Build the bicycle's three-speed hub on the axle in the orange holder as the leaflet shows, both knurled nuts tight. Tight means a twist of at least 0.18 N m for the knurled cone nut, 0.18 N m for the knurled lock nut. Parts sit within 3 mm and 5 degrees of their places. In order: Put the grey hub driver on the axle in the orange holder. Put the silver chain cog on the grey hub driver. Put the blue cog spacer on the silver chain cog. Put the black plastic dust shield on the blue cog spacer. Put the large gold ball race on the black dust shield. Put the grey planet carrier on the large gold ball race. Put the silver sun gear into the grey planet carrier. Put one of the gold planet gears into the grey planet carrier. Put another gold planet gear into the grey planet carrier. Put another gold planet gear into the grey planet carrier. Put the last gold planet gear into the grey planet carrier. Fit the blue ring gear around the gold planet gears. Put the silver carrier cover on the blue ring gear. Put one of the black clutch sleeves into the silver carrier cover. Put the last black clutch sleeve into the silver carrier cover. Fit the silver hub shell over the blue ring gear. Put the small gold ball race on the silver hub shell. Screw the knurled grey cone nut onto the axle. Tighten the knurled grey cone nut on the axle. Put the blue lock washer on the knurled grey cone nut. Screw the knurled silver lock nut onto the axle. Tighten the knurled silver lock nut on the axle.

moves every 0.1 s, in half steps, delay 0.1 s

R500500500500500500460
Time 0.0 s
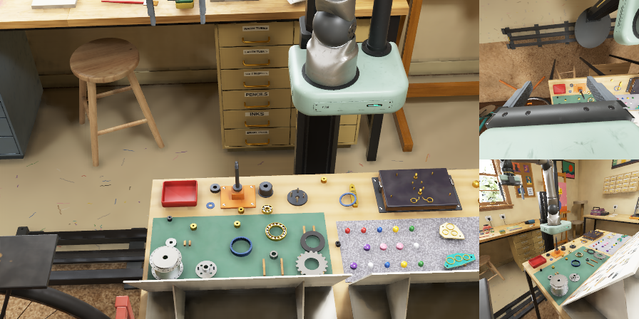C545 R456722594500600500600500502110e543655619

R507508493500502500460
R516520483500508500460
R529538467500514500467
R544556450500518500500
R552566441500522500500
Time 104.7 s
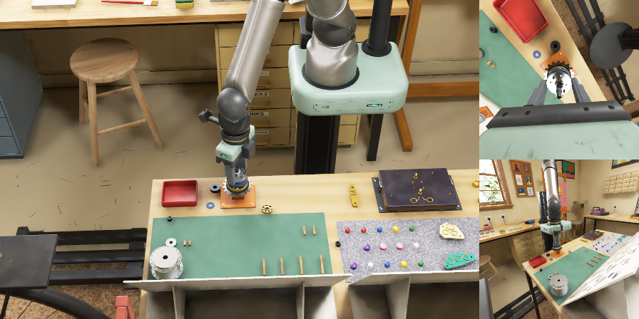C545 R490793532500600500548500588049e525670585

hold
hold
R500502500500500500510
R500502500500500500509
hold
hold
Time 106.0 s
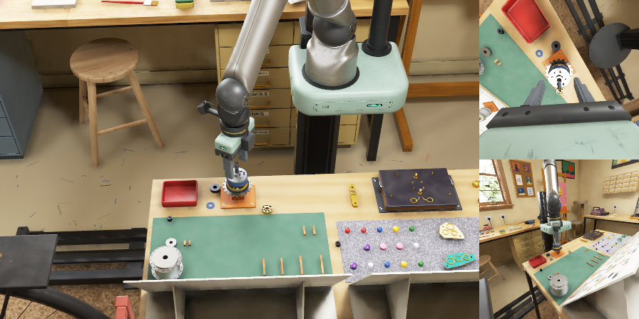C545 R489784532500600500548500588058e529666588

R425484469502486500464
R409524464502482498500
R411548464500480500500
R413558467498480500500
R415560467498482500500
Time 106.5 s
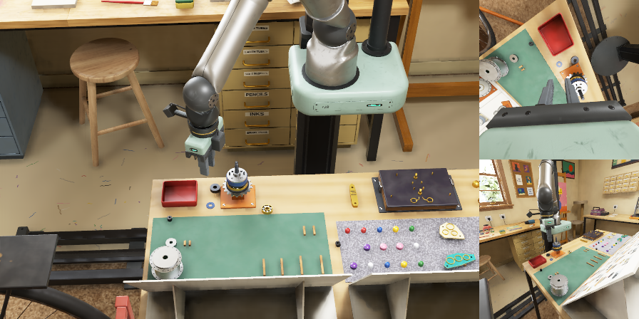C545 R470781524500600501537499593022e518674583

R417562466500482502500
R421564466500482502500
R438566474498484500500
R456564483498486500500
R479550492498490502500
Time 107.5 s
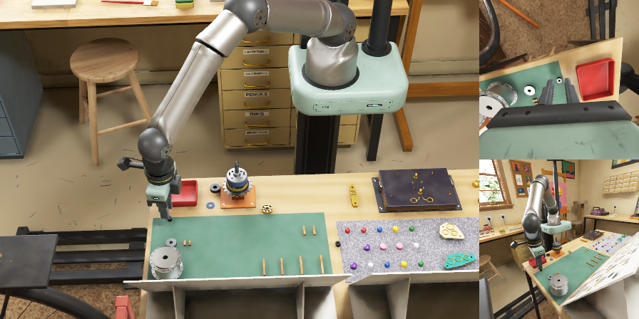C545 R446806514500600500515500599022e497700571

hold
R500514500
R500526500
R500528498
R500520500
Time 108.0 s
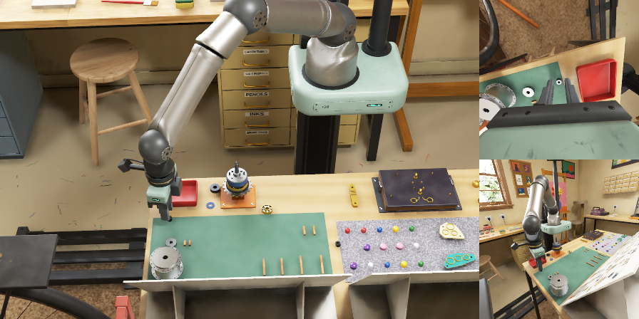C545 R446809514500600500515500599022e497701571

R500514500
R500510500
hold
hold
R502500500500500500486
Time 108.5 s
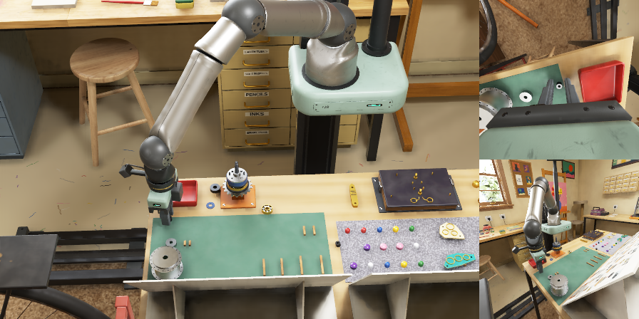C545 R446813514500600500515500599022e496703570

hold
R500500500
hold
R500500500500500500497
R500500500500500500504
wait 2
R500482500
R502458500
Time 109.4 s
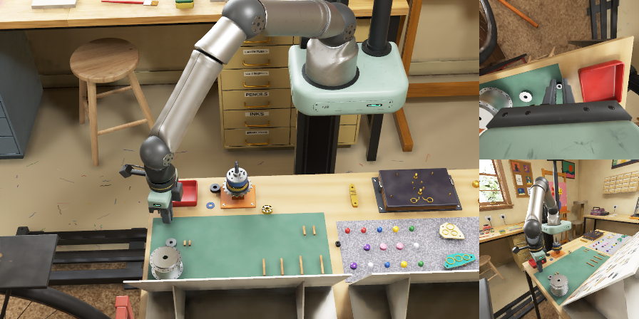C545 R446813514500600500515500599011e496703570

R509430506
R520414510
R541414518500496500500
R560426528500490498500
R573438534500488498500
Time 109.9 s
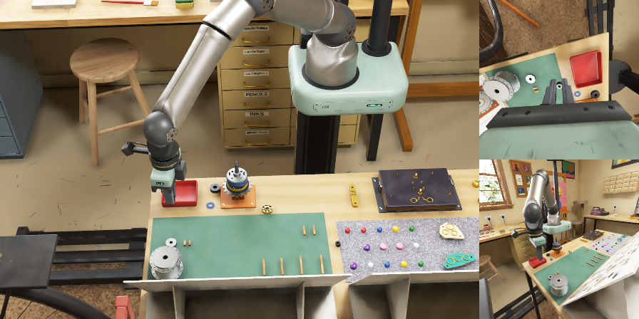C545 R451794516500600500514500599011e503690576

R580446538502488500500
R584452539502488500500
R586460539500488498500
R577476535500490498500
R566490529502492498500
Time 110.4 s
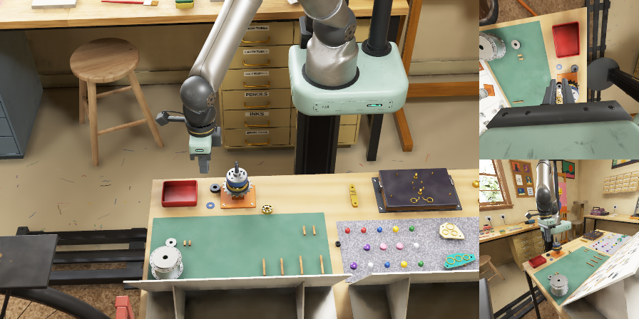C545 R473779527500600500502500600011e518671588

R545498521
R526502513500498500500
R513504505
hold
hold
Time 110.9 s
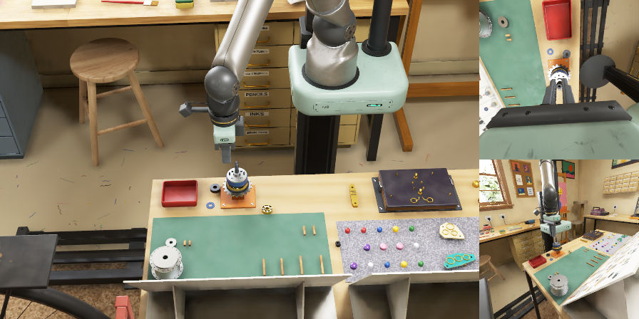C545 R484778532500600500498500600011e524666593

hold
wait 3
R500516500
R500534500
R500548500
R500550500
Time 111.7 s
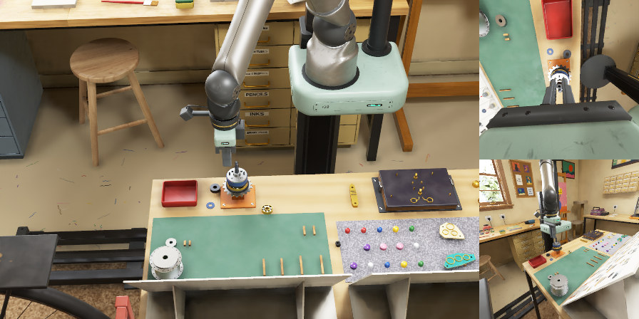C545 R484782532500600500498500600011e523667591

R500538500498500502500
R500526500
R500514500
R500510500
hold
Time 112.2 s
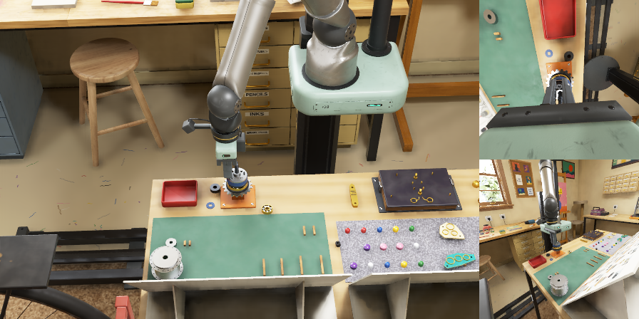C545 R484791532499600499498501600011e520670587

hold
R500502502500500498510
R500502502500500498507
R500502500
hold
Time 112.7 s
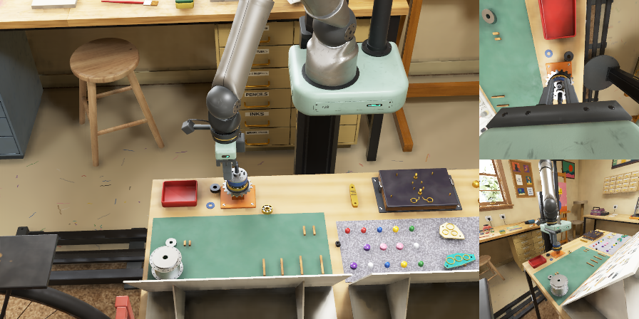C545 R484792532500600500498500600018e519671587

hold
hold
R500482500
R500458500
R502428498
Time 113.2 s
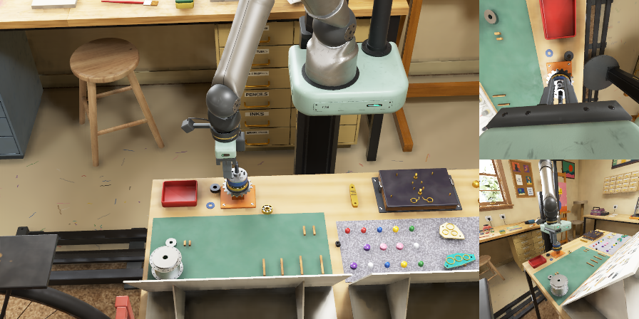C545 R484789532500600500498500600018e520670588

R509414494
R541452475500500498500
R574504453501500494504
R588532444502500492500
R588534446502500492500e513518456
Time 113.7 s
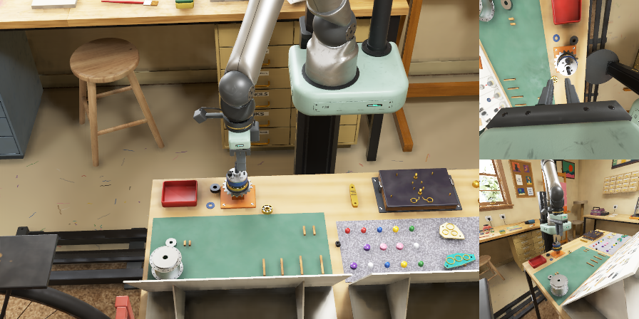C545 R496779524503600500498500600022e526666591

R588532446500498492500e515520454
R589534442500500492500
R588534444500500492500
R588534446500500492500
R586534445500500492500
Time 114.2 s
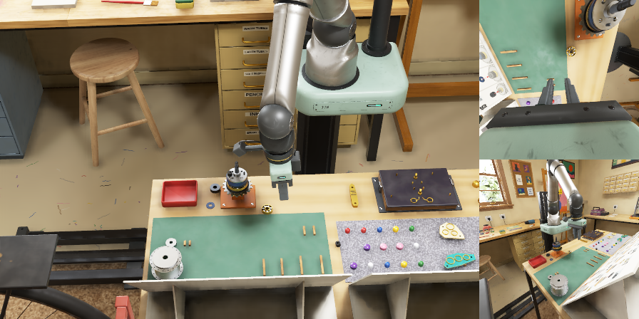C545 R520788509510599500498500600022e530672578

R588534446500500492500
R588534444500500492500
R586536447500500492500
R569544460500500492500
R550548473499500494500
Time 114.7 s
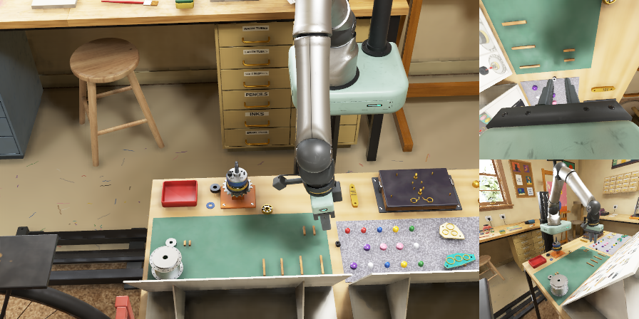C545 R544798495518598501498499600022e534681565

R527540487499500496500
R511528496
R504514501
hold
hold
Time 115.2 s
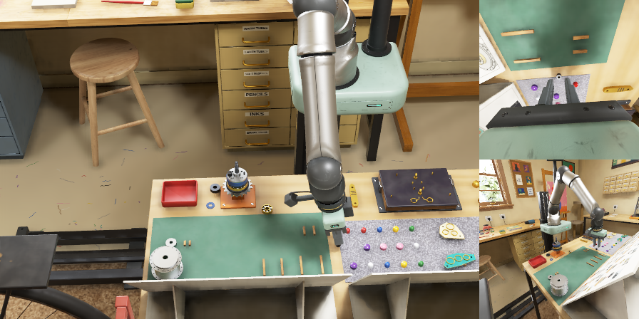C545 R550806492520598501498500600022e535687558

hold
hold
R502512500501500496500
R504524499499500494500
R504526499
R506520501
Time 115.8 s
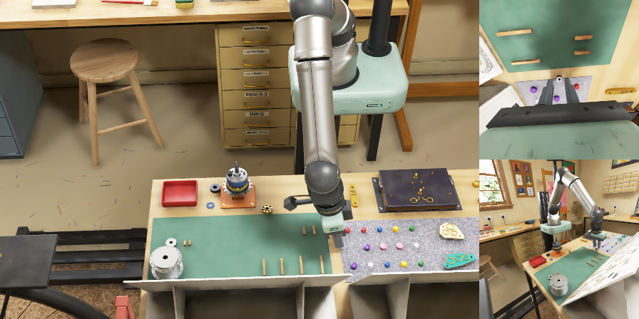C545 R550810492523597500498500600022e533689557

R506514501
R502510500
hold
hold
R500500500500500500486
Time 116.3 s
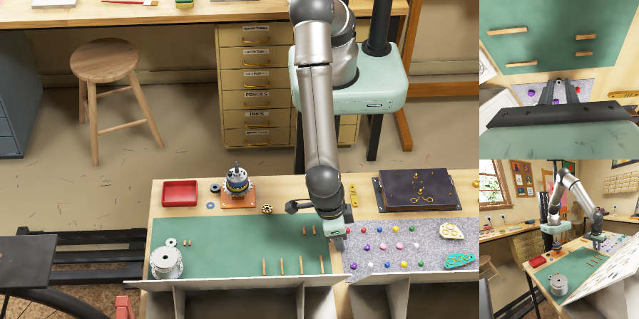C545 R551812492523597500498500600022e533691556

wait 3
R500500500500500500497
hold
hold
R500482500
R495462503
R479444514500500502500
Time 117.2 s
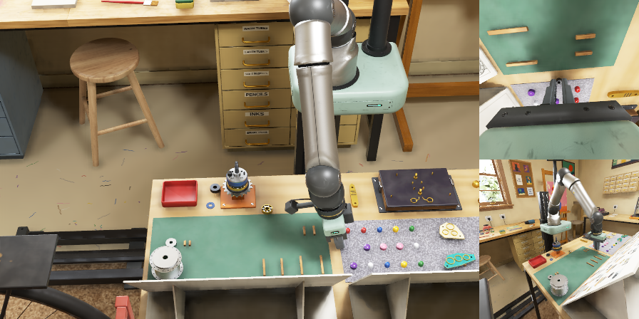C545 R551811492523597500498500600011e533690556

R460434529501500504500
R443440542501500506500
R429452551500500508500
R424458555500500510500
R424460555500500510500
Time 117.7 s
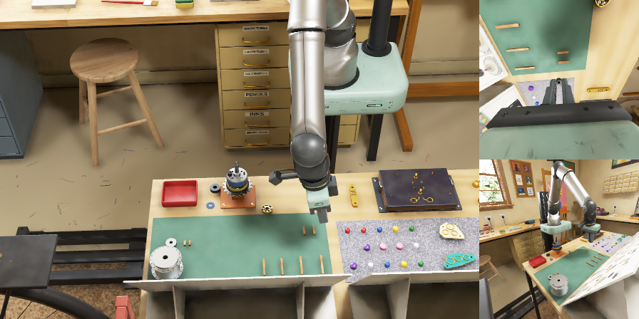C545 R539796501518598500498500600011e531678569

R425460553500500508500
R425460553500500508500
R424460555502500511500
R424460555502500511500
R424464555500500510500
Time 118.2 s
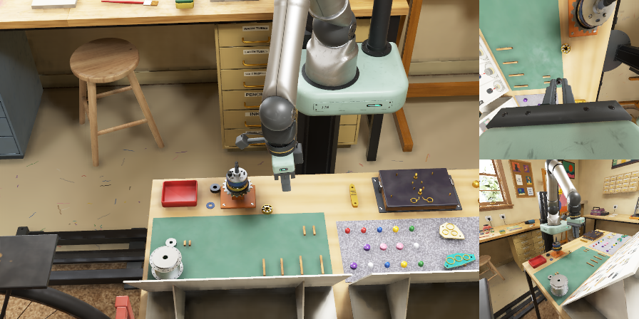C545 R517784516509600500498500600011e530668584

R424470557500500510500
R434484548500500508500
R446496538501500506500
R462502527
R477502516499500504500
